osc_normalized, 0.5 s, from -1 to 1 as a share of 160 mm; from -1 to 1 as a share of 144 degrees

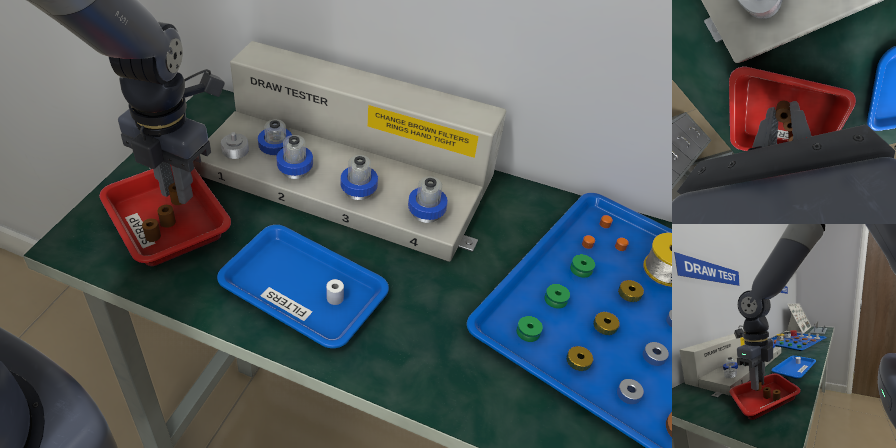R 487 120 43, 1 0 -100, 5 -100 0, 20. Base. Camera -19 -460 722, 60 37 -71, 53 -85 0

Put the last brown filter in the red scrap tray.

[-0.002, 0.000, -0.107, 0.000, 0.000, 0.000, 0.70, 0.000, 0.000, 0.000]
